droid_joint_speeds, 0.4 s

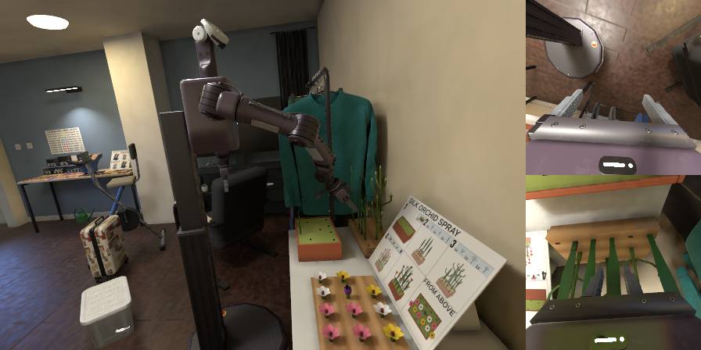R joints 67 15 -108 67 -39 -44 145, 610 -81 158, 59 -13 -80, 22 98 0, 36. L joints 50 121 -134 137 -10 -28 74, 46 364 210, 0 0 -100, 0 100 0, 110. Torso joints 922. Base. Camera 101 -1103 614, 11 97 -24, 99 -14 -10

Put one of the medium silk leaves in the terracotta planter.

[-0.05, -0.07, -0.03, -0.19, 0.11, 0.09, -0.09, 0.68, 0.00, 0.00, 0.00, 0.00, 0.00, 0.00, 0.00, 0.00, 0.000, 0.000, 0.000, 0.000]
